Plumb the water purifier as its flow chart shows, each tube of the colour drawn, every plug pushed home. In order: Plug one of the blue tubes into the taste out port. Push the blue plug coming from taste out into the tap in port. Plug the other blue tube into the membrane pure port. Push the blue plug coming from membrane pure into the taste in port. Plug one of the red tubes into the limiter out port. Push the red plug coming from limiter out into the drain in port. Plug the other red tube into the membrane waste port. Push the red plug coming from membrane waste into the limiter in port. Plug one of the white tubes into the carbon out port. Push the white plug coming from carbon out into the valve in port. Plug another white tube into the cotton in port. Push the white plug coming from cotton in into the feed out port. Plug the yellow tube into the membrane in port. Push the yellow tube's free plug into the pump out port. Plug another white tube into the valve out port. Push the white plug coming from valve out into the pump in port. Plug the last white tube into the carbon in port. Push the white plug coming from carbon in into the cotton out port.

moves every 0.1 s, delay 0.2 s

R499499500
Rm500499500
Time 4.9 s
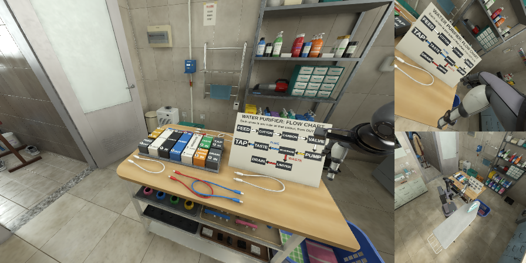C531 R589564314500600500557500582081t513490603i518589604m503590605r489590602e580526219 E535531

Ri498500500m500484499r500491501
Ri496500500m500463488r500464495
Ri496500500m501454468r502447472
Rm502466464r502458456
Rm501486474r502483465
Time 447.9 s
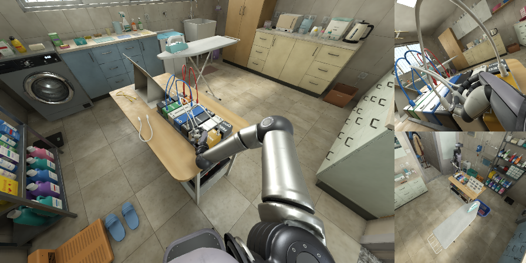C548 R496626369435516574574496567003t515526591i516546593m506537553r492536547e556569315 E482548

R501495498
R502496497
R502498496
R502499496
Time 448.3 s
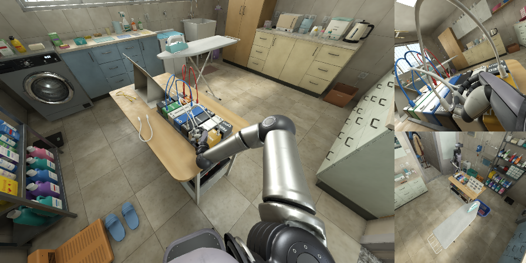C548 R496625369435516574574496567003t515526591i516546593m506537553r492536547e557568314 E482548

R502500496
R501502497
R500504498
R499505499
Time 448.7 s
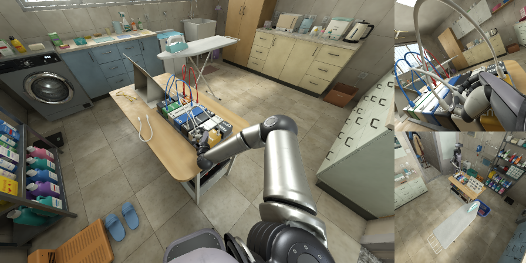C548 R497625368435516574574496567003t515526591i516546593m506537553r492536547e558568314 E482548

R499505499
hold
hold
hold
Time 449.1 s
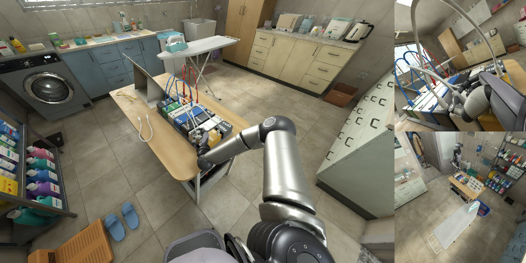C548 R497626367435516574574496567003t515526591i516546593m506537553r492536547e558569314 E482548

hold
R501501498499500499500t499517491i504483486
Rt499515492i504485488m500501499
R502501497498500498500t499513493i503486489
R502502497498500498500t498512494i503487490
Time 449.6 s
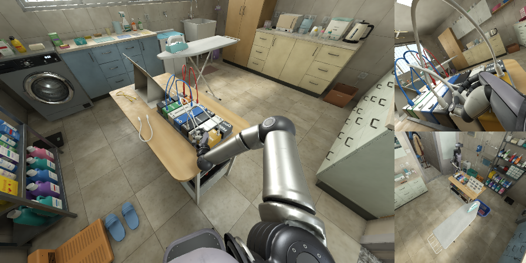C548 R497626367435516574574496567003t515526591i516546593m506537553r492536547e558569314 E482548

R503502496498500498500t499511495i503488491
R503502496498500498500t498510495
R503502496498500498500i502489492
hold
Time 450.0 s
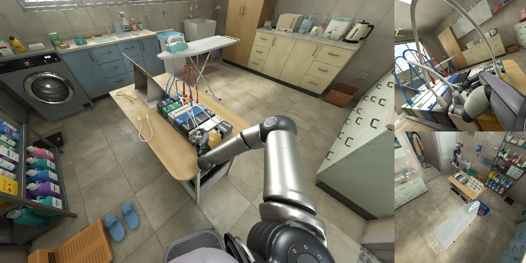C548 R498626367435519574574495567004t515525591i515546593m506538552r492536547e558568314 E482548

R502502497498500499500t498510495
Ri501490492e503501499
hold
Ri501490493
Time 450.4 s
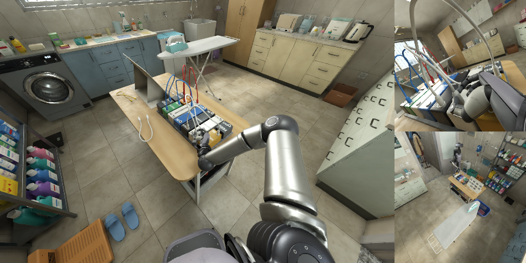C548 R498627366435521573574496567004t515525591i517546593m506538552r492536547e559567314 E482548

Rt499509496
hold
hold
hold
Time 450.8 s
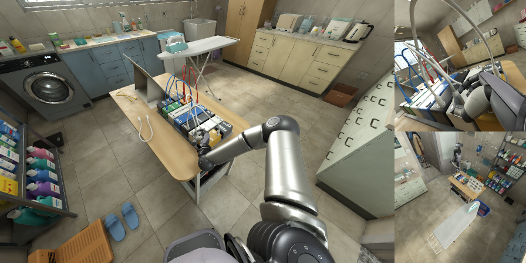C548 R498627366435521573574496567005t514525591i515546593m506538552r492536547e560568313 E482548

R501502500497501497500t499511495i503488492
R501502501494501495500t499512494i503487491
R501503501494500495500
R501503501
R501503499
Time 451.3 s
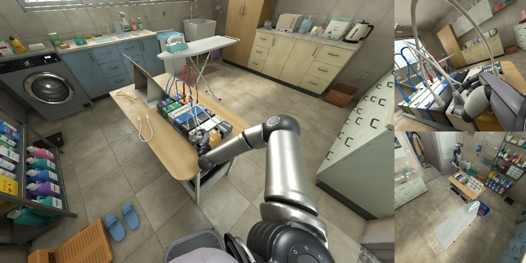C548 R499627366436524573574496567005t515525591i515546592m506538552r492536547e560567313 E482548

R501503497
R501503497
R501503498
R500503499
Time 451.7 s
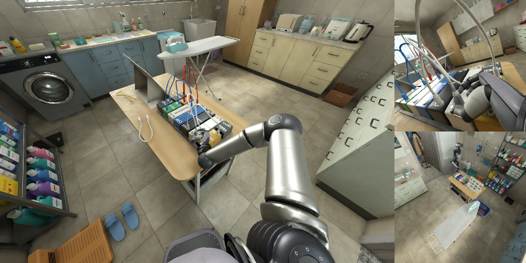C548 R499627367436528572574496567005t515525591i516546592m506538552r492536547e560566313 E482548

hold
hold
hold
hold
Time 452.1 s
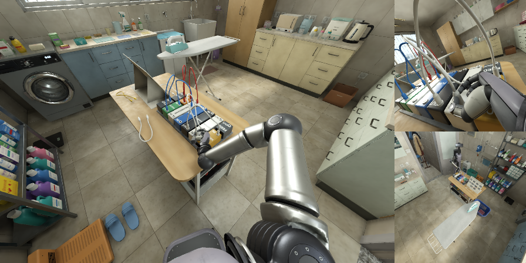C548 R499627366436528572574496567005t515525591i516546592m506538552r492536547e560566313 E482548

R501501498496500496500
R500501498492500492500t498511494i502488492
R500501498488500489500t498511495
R500501498488500489500t498510495i502489493
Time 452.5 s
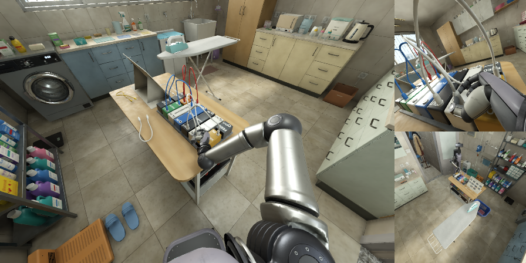C548 R498627366436529572574496567005t515525591i516546592m506538552r492536547e560566313 E482548

R500501499491500492500i501490493
hold
hold
hold
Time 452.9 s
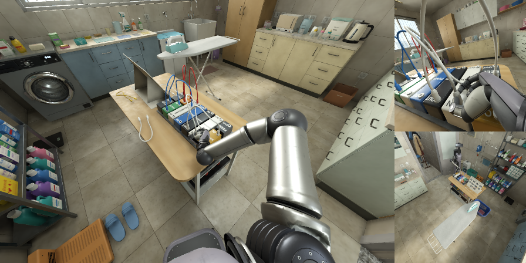C548 R498628366441545567574496568005t514525592i516546593m506538552r492536547e560561312 E482548

R500502499501500498500t499512493i503487491m500499501r500500501
R500502499502500496500t501520488i505481485m500499502r500499501
R500503498503500495500t502527481i506476477m500500501
R501505498504500495500
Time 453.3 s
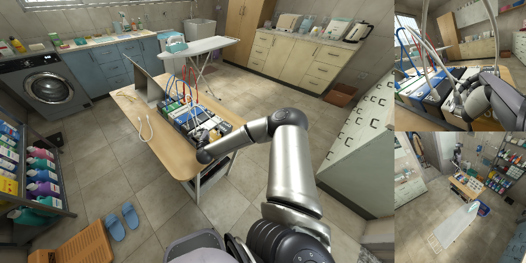C548 R498628366441546566573496568005t514525591i515546592m506538552r492536547e560560312 E482548

R501506498504500495500t502528480i506475476
R502507498503500495500t502528480m500500499r500501499
R502508498503501495500
R502509499502501496500
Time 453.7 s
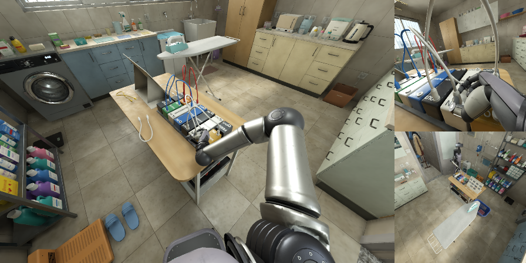C548 R498628366444546569573489567004t515525592i516546592m506538553r492536548e558561313 E482548

R501510500502500496500
R500510501502500496500
R500511501502500496500
R499512501502500496500t502527479i506475477
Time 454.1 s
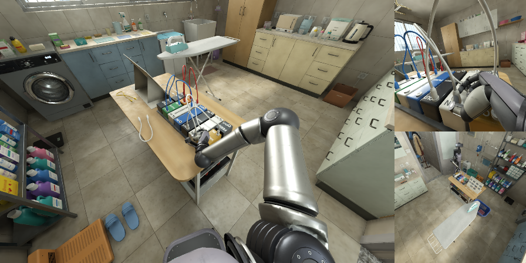C548 R499628366446545571573483567004t517526592i516546592m506538553r492537547e556562314 E482548

R500512500502500496500
R500512500501500496500
R500511499
R500509499500500498500
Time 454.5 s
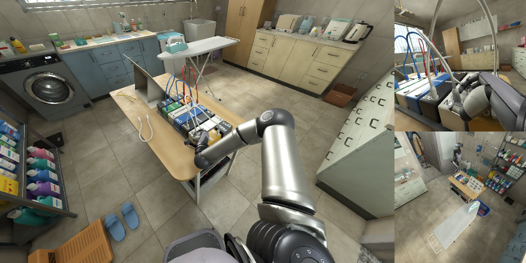C548 R498629367448545572572478566003t520526591i516547592m506538553r492537547e553563315 E482548

R500509499
R499509499500500498500
R499509498500500497500
R499509498501500497500
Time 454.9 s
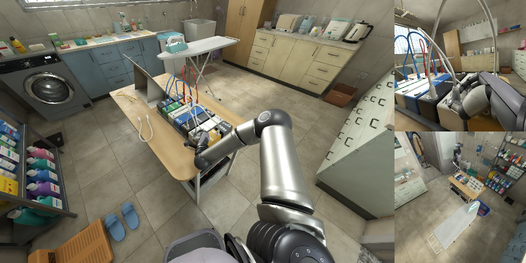C548 R499630367449544573572475565002t523528590i515547592m506538553r492537547e553563315 E482548

R499509497501500496500
R499508497501500496500
R499508497
hold
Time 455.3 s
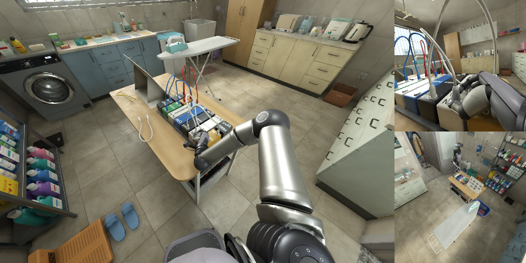C548 R499630366450544575571472564002t523528590i515547592m506538553r492537547e551564316 E482548

hold
R500505498494500505500
R501500499491500510500
R501498498490500511500
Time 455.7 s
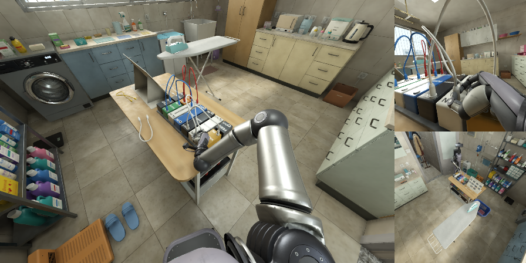C548 R499631366451545575570470564002t523528590i515547593m506538553r492537547e551564316 E482548

R501496497493500508500
hold
R500497496
R498497497500499500500
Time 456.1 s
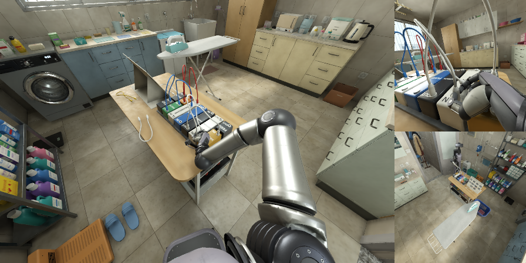C548 R499631365447546571573483566002t522528591i515547593m506538553r492537547e555562314 E482548

R496498498501499499500
R496498500501500498500
R496499501502500498500
R496499502
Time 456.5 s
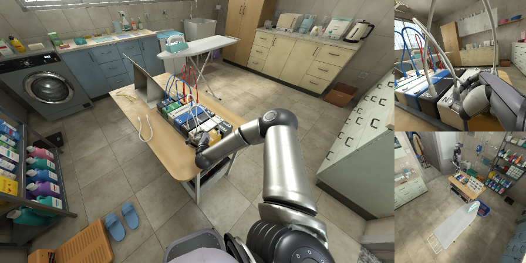C548 R499631365446547570573484567002t521528591i515547593m506538553r492537547e555562313 E482548

R498500503502500498500
R499500502502500498500
R500501501502500498500
R500502499503500498500
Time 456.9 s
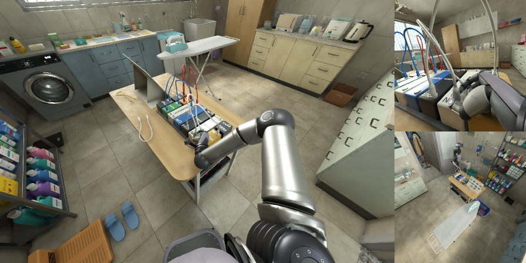C548 R498631366447546571572481566002t521528591i515547593m506538553r492537547e554563315 E482548

R500503498503500497500
R500503497503500497500e499506501
R499504497502500497500
R498505498502500497500
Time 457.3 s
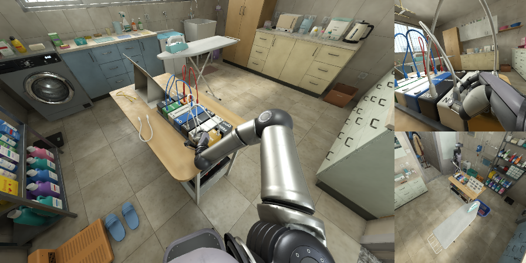C548 R499631366448545573572477566002t522528591i515547593m506538553r492537547e553563315 E482548

R498506499502500496500
R498506500
R498507501501500497500
hold
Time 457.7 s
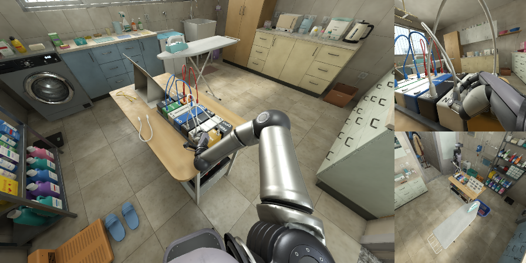C548 R499631366450544574571472565002t522528591i515547593m506538553r492537547e552564315 E482548

R499507500
Rt497524482i507474478
hold
hold
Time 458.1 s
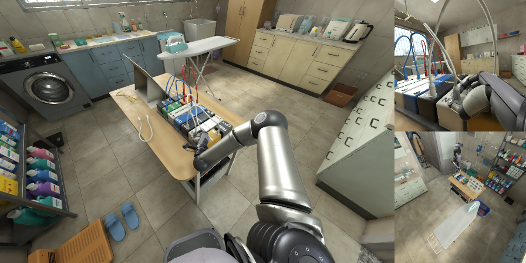C548 R499631366451544575570469564001t523529590i515547593m506538553r492537547e551565316 E482548

R499502500
R499498500500500500500t498519487i505479484
R499497500t499507497i502492496
Rt500499500i500501500
Rt500498499i499502500
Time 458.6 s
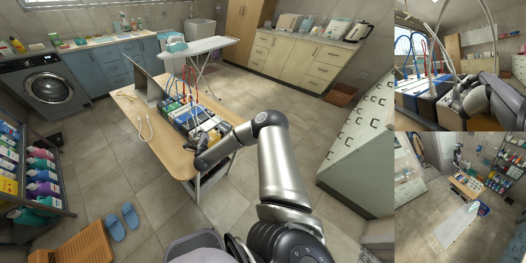C548 R499631366451545575570470564002t523528590i515547593m506538553r492537547e551564315 E482548

Rt500497499i499504500
Rt500496500i499504500
Rt496494501i499509499m500499504r500499504
Rt494497501i500506499m500500505r500497505
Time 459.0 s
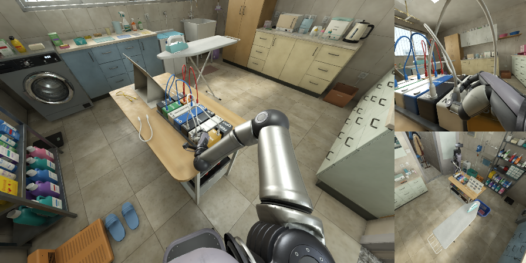C548 R499630366451544575570469564006t523525590i515550593m506538553r492537547e551564315 E482548

Rt494499500i500503499m500500505r500498505
Rt495501500m500500505r500499505
R500499498t497499500i500501500m500500504
R503496495t498499500m500499503
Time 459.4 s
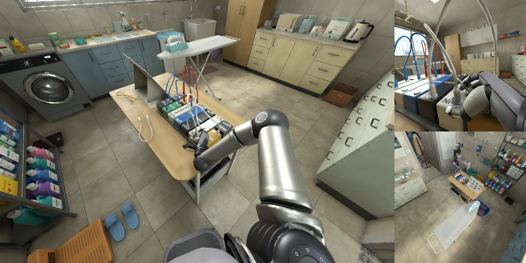C548 R499630366451544575570469564013t517522591i515557592m506537558r492534552e551564315 E482548

R507493491r500500501
R513489484m500500501
R517487479
R517486480
